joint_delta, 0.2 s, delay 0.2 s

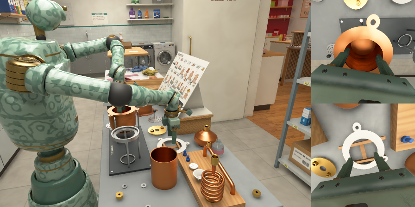R joints 83 14 -98 49 111 -86 62, 606 -146 61, 0 0 -100, 0 -100 0, 62. L joints 110 11 -115 111 115 -77 104, 379 11 165, 1 0 -100, -25 -97 0, 79. Torso joints 320. Base. Camera 355 -977 582, 19 91 -36, 98 -22 -3

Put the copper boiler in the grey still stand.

R500501500502500500501500 L515499488503501515578505 B500500500
